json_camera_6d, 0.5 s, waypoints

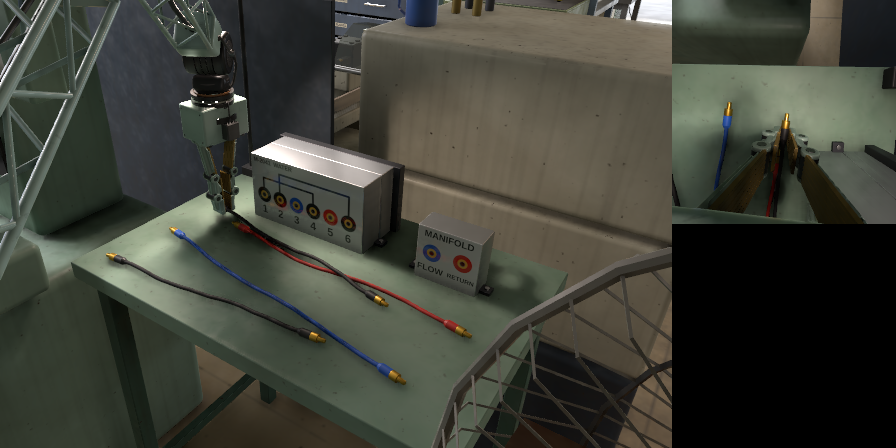R -259 -52 1320, -1 86 52, 66 -38 64, 14. Base. Camera 675, 1 -86 -51
{"arm": {"position": [-0.259, -0.052, 1.320], "rotation": [-0.747, -0.349, 0.566, 0.665, -0.379, 0.644], "gripper": 0.014}, "base": [0.000, 0.000, 0.000]}

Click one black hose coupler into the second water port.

{"arm": {"position": [-0.251, -0.094, 1.264], "rotation": [-0.433, -0.463, 0.773, 0.901, -0.217, 0.375], "gripper": 0.000}, "base": [0.000, 0.000, 0.000]}
